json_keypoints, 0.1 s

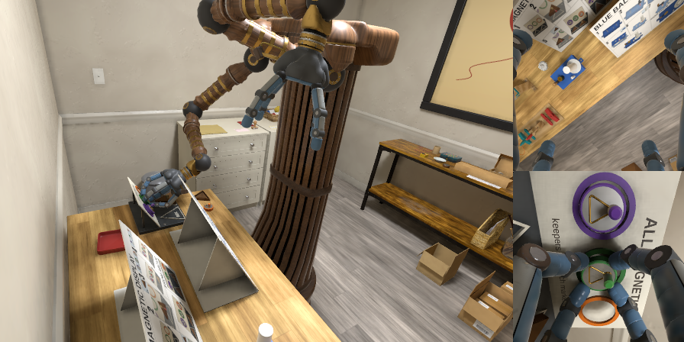R 679 -101 89, 87 -4 -49, 33 -70 64, 41, tips 0 -30 177, 31 0 178, 1 31 178, -30 0 178. L 490 506 582, 21 -1 -98, 0 -100 1, 195, tips 0 110 179, 110 0 179, 0 -110 179, -110 0 179. Base. Camera 930 1009 772, -54 -73 -43, -83 55 10
{"right": {"points": [574.7, -96.1, 147.5, 669.0, -79.8, 68.9, 689.1, -122.6, 108.1], "thumb": [0.0, -30.1, 177.4], "index": [30.6, 0.3, 177.6], "middle": [0.6, 30.9, 178.1], "ring": [-30.4, 0.3, 177.6]}, "left": {"points": [464.4, 506.8, 698.9, 489.4, 397.9, 582.6, 490.4, 613.3, 580.7], "thumb": [0.0, 109.8, 178.8], "index": [109.9, 0.0, 178.8], "middle": [0.0, -109.8, 178.8], "ring": [-109.8, 0.0, 178.8]}, "base": [0.0, 0.0, 0.000]}

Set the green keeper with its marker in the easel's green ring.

{"right": {"points": [573.9, -95.9, 147.6, 670.2, -84.4, 73.0, 685.8, -117.4, 103.2], "thumb": [0.0, -28.6, 176.4], "index": [27.1, 0.3, 176.6], "middle": [0.1, 26.9, 176.6], "ring": [-26.9, 0.3, 176.6]}, "left": {"points": [464.3, 506.8, 699.1, 489.3, 397.8, 582.9, 490.3, 613.2, 580.8]}, "base": [-0.1, -0.2, 0.000]}
